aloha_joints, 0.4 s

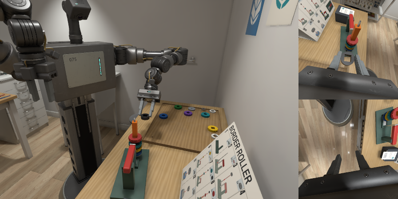R joints 149 40 -118 136 -67 40 -129, 360 -260 1153, 0 0 -100, 74 67 0, 45. L joints 91 48 -95 134 -42 -21 -72, 475 110 1002, 38 -62 -68, -85 -53 0, 40. Torso joints 727. Camera 992 -359 1377, -66 63 -40, 69 73 1
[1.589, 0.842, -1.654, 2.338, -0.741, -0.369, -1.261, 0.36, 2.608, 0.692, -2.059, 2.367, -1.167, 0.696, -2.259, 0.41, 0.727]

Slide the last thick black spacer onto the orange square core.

[1.812, 0.586, -1.631, 2.266, -0.904, -0.378, -0.842, 0.28, 2.610, 0.692, -2.058, 2.364, -1.168, 0.700, -2.261, 0.41, 0.726]
